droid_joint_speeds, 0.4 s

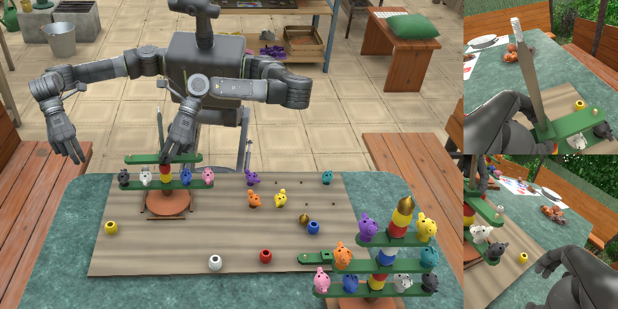R joints 95 62 -61 89 99 -67 -3, 595 -293 185, 6 24 -97, 85 50 17, 45, tips 15 17 124, 24 76 125, 6 77 125, -10 40 66, -22 39 60. L joints 119 25 -88 101 67 -72 102, 576 -27 210, 10 -44 -89, -98 -20 -1, 27, tips 16 -28 124, 24 -70 125, 6 -69 125, -10 -43 56, -22 -42 51. Torso joints 155. Base. Camera 1520 296 999, -77 -10 -63, -14 99 2

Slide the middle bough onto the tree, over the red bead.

[0.00, 0.00, 0.00, 0.00, 0.00, 0.00, 0.00, 0.54, 0.000, 0.000, 0.000, 0.000, 0.000, 0.000, 0.000, 0.000, 0.000, 0.000, 0.000, 0.000, 0.000, 0.000, 0.000, -0.04, 0.01, -0.02, 0.03, -0.06, 0.02, 0.04, 0.66, -0.003, 0.042, 0.010, 0.002, -0.025, 0.004, 0.000, -0.023, 0.006, 0.000, 0.000, 0.000, 0.000, 0.000, 0.000, 0.000, 0.000, 0.000, 0.000]
